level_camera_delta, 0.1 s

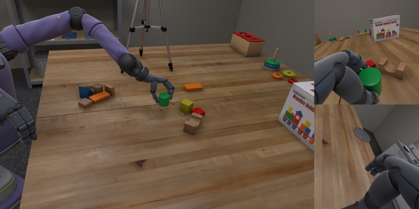R -315 378 438, 0 100 0, 88 0 -47, 83, tips 17 -11 104, 26 92 107, 7 92 107. L 61 507 830, 34 84 -42, -88 14 -45, 38, tips 15 -11 105, 26 -64 107, 7 -64 107. Camera 603, 4 55 84, 100 -6 0

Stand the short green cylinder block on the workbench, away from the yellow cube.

R500500500500500500500 L475502453499517499485t505479497i500513497m500507498
